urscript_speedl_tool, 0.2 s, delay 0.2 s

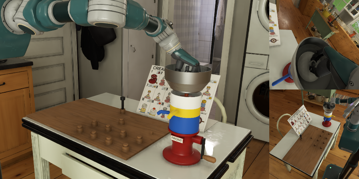R 202 249 984, 0 100 0, 100 0 -6, 17, tips 15 30 124, 24 62 125, 7 62 125, -10 43 56, -22 42 51. Camera 1329, 0 27 96, 100 -2 0

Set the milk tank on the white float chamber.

speedl(in_tool([0.008, 0.001, 0.022, 0.00, 0.00, 0.00]), a=5)
rq_move(250)
set_thumb([0.000, 0.000, 0.000])
set_index([0.000, 0.000, 0.000])
set_middle([0.000, 0.000, 0.000])
set_ring([0.000, 0.000, 0.000])
set_little([0.000, 0.000, 0.000])
